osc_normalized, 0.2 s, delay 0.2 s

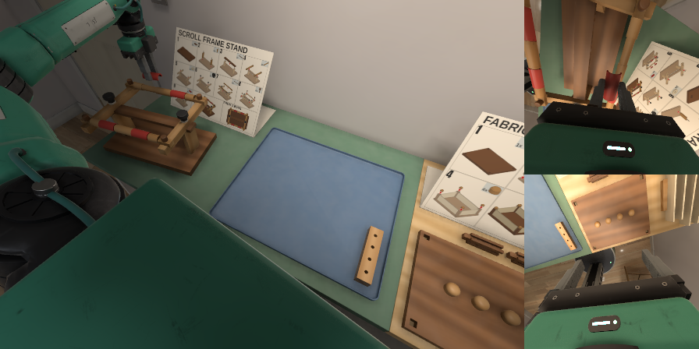R 462 -319 388, 0 0 -100, 0 -100 0, 110. L 476 758 240, 0 0 -100, 93 36 0, 25. Base. Head 37 53. Camera 114 46 651, 48 36 -80, 60 -80 0

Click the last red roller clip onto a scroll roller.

[0.000, 0.000, 0.000, 0.000, 0.000, 0.000, -1.00, 0.017, 0.093, -0.098, 0.002, 0.002, -0.034, 0.98, 0.000, 0.000, 0.000, 0.000, 0.000]
